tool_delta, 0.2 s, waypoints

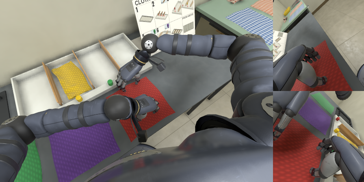R -31 531 335, -2 100 -2, -84 -3 -54, 57, tips 15 11 124, 21 82 125, 4 82 125, -13 83 122, -28 85 109. L 45 530 187, 2 100 1, -84 2 -55, 56, tips 15 -11 124, 21 -82 125, 4 -83 125, -13 -83 122, -27 -85 109. Base. Head -22 60. Camera 578, 0 87 50, 100 0 0

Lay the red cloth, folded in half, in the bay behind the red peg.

R502502518500500500501t500500500i500500500m500500500l500500500 L506491519500500500501t500500500i500500500r500501500l500501500 B500500500 E501500
